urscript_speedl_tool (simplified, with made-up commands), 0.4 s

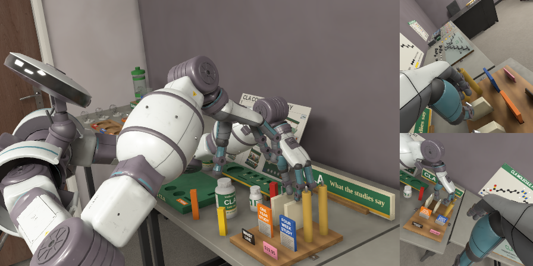R 63 411 1082, 0 100 0, 91 0 42, 119, tips 21 -14 152, 30 130 154, 6 130 155. L 216 608 1313, 0 100 0, -52 0 85, 25, tips 22 -35 153, 34 -81 154, 9 -81 154. Base. Camera 744, -3 29 96, 99 10 0

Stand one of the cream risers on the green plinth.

right: speedl(in_tool([0.000, 0.000, 0.000, 0.00, 0.00, 0.00]), a=5)
right: rq_move(0)
right: set_thumb([0.000, 0.000, 0.000])
right: set_index([0.000, 0.000, 0.000])
right: set_middle([0.000, 0.000, 0.000])
left: speedl(in_tool([0.001, 0.001, 0.074, 0.00, 0.00, -0.02]), a=5)
left: rq_move(200)
left: set_thumb([0.000, 0.000, 0.000])
left: set_index([0.000, 0.000, 0.000])
left: set_middle([0.000, 0.000, 0.000])
set_base([0.000, 0.000, 0.000])
